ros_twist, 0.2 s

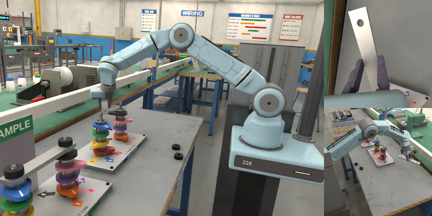R 52 -677 90, -29 -18 -94, -51 86 0, 29. Camera 1038 -144 404, -93 -26 -27, -28 96 6

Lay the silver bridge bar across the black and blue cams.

twist: {linear: {x: 0.185, y: 0.121, z: 0.118}, angular: {x: -0.01, y: 0.00, z: -0.44}}
gripper: {position: 0.018}
